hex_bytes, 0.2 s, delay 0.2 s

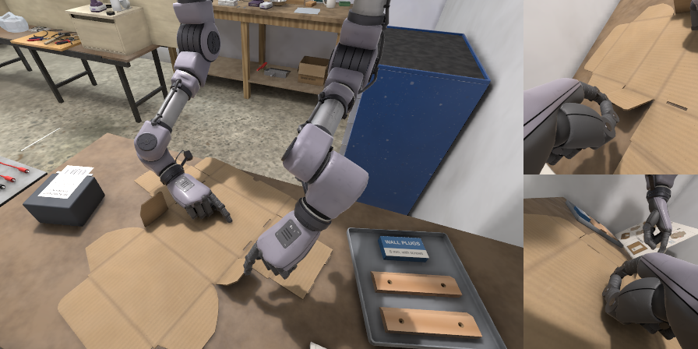R -131 577 440, 32 92 -24, 71 -40 -58, 0, tips 33 78 94, 26 110 122, 5 40 64, -11 37 59, -27 36 54. L 35 495 266, 4 100 1, 88 -5 46, 0, tips 32 -78 95, 26 -107 122, 5 -40 64, -11 -38 59, -27 -36 54. Base. Camera 561, 1 69 73, 100 -1 0

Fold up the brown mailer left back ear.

800800800800800800FFF8058097F48018167F980080080080080080080080080072A8538958A189D8C3FFF8008008007FA81C809800800800800800800800800800800800800
